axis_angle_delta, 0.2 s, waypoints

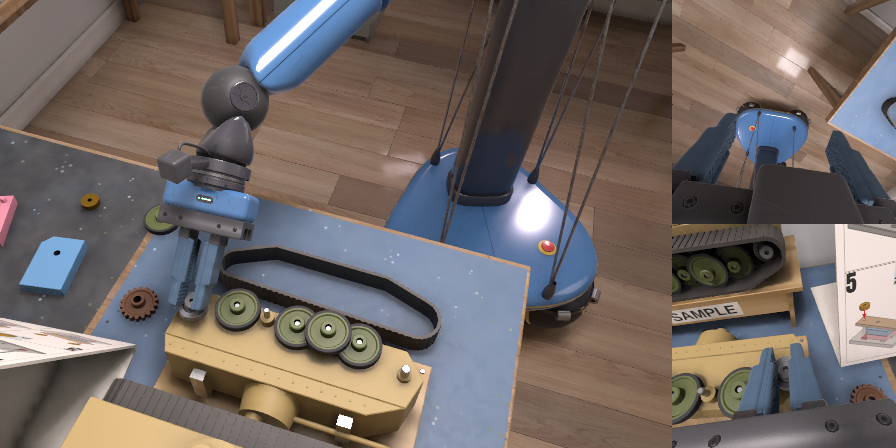R 612 -612 115, 79 -23 -58, -27 -96 1, 16. L 636 2 326, 0 0 -100, 0 -100 0, 94. Base. Camera 950 -484 684, -61 5 -79, 4 100 4

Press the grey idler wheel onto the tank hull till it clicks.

right position: -0.1 0.0 -2.3; rotation: 0.32 0.95 0.02 1.1; gripper: 0.0
left position: -0.3 0.4 0.0; rotation: -0.74 -0.67 0.03 0.3
base: 0.0 0.0 0.0
